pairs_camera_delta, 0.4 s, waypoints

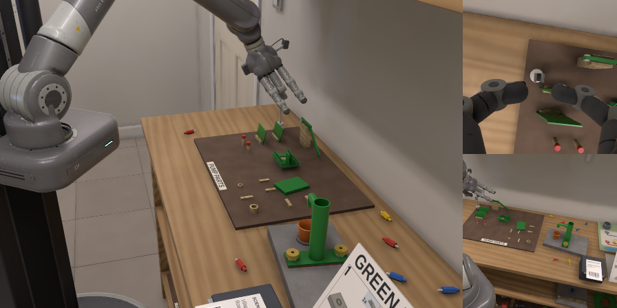R 147 -182 1536, 41 76 51, 35 38 -86, 26, tips 0 -26 158, 30 125 157, 0 24 160, -30 124 158. Camera 675, 0 -89 -46

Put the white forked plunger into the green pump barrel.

position x=+14 y=+27 z=+18 rotation rx=+0.0 ry=+1.6 rz=+0.7 grip=-1 thumb thumb_x=+0 thumb_y=+2 thumb_z=+0 index index_x=+0 index_y=-1 index_z=+1 middle middle_x=+0 middle_y=-2 middle_z=+0 ring ring_x=+0 ring_y=+0 ring_z=-1
